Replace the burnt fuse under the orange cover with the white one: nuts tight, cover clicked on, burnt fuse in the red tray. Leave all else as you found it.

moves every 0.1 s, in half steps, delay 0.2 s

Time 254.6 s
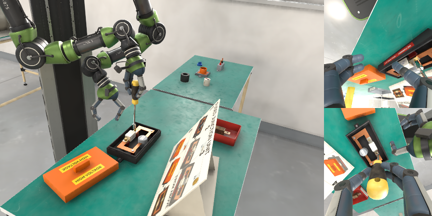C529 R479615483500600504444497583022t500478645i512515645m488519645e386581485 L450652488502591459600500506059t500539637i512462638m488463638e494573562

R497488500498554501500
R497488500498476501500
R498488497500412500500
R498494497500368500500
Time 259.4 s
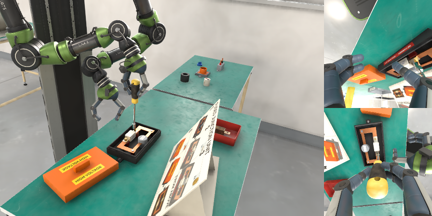C529 R480614482499600500408499540022t500478645i512515646m488519645e382581485 L450652488502591459600500506059t500539637i512462638m488463638e494573562

R495508504502590499500
R492506506500632500500
R494506505499650498500
R496506505497658500500
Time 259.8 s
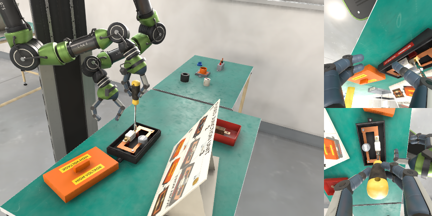C529 R480615482500600500415500553022t500478645i512515646m488519645e381582484 L450652488502591459600500506059t500539637i512462638m488463638e494573562

R498506504497652500500
R498504501497610500500
R497504500498562501500
hold
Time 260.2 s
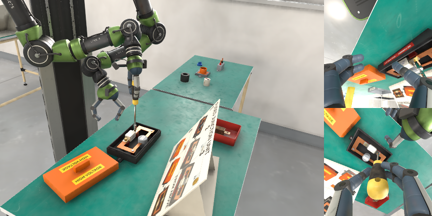C529 R479615483501600500483500599022t500478645i512515646m488519645e391579487 L450652488502591459600500506059t500539637i512462638m488463638e494573562

hold
hold
hold
R497496500
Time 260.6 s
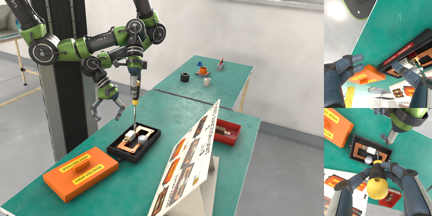C529 R479615483500600499500501600022t500478645i512515646m488519645e396577488 L450652488502591459600500506059t500539637i512462638m488463638e494573562

R497488500499494498500
R499488498499452498500
R499490498502404499500
R498494497500368500500
R496496495502352499500
